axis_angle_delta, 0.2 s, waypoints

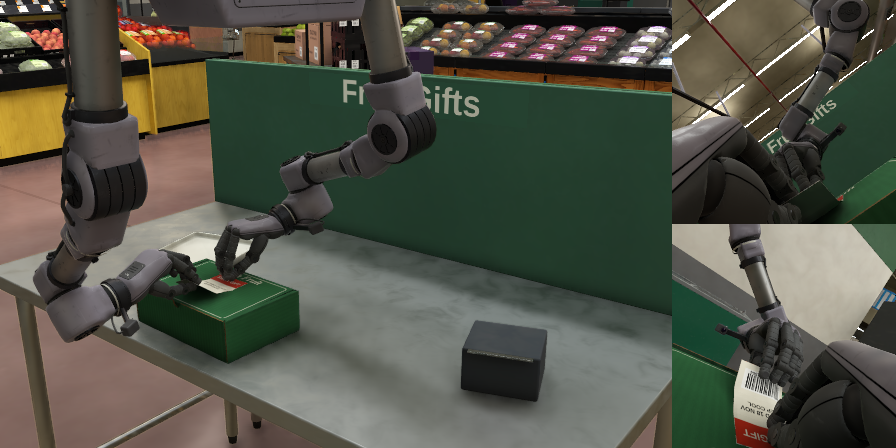R 271 -115 895, 4 54 -84, 26 80 54, 0, tips 16 44 123, 21 53 126, 5 50 126, -11 51 122, -29 52 109. L 265 -24 907, 6 -86 -50, -3 50 -87, 0, tips 15 -41 124, 21 -51 125, 5 -52 125, -11 -47 121, -28 -49 110. Base. Camera -838 656 1423, 69 -65 -31, -69 -72 -2

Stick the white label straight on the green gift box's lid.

right position: 0.0 0.0 -0.6; rotation: -0.94 0.16 -0.32 0.3; thumb: 0.0 0.7 -0.3; index: -0.1 -0.8 -0.3; middle: 0.0 -0.3 -0.2; little: 0.0 0.0 0.0
left position: 0.0 0.0 0.0; rotation: 0.96 0.23 -0.15 0.1; thumb: 0.1 -0.6 -0.2; index: 0.0 0.7 -0.3; middle: 0.0 0.3 -0.2; ring: 0.0 0.1 0.0; little: 0.0 0.0 0.0
base: 0.0 0.0 0.0
